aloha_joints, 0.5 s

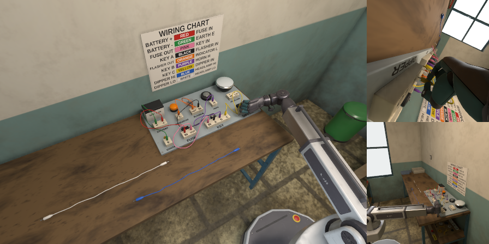R joints 14 94 175 74 -83 -164, 791 33 67, 83 47 -31, -50 87 -2, 0, tips 17 37 104, 19 57 103, 7 32 70, -8 29 64, -17 31 57. Torso joints 404. Base. Camera 187 615 841, 61 -23 -76, -38 -92 -3
[0.239, 1.634, 0.175, 1.296, -1.447, -2.866, 0.00, 0.017, 0.037, 0.104, 0.019, 0.057, 0.103, 0.007, 0.032, 0.070, -0.008, 0.029, 0.064, -0.017, 0.031, 0.057, 0.404, 0.000, 0.000, 0.000]

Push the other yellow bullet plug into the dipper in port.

[0.239, 1.629, 0.176, 1.297, -1.446, -2.870, 0.00, 0.019, 0.051, 0.095, 0.021, 0.045, 0.096, 0.007, 0.032, 0.070, -0.009, 0.029, 0.063, -0.016, 0.031, 0.057, 0.404, 0.000, 0.000, 0.000]
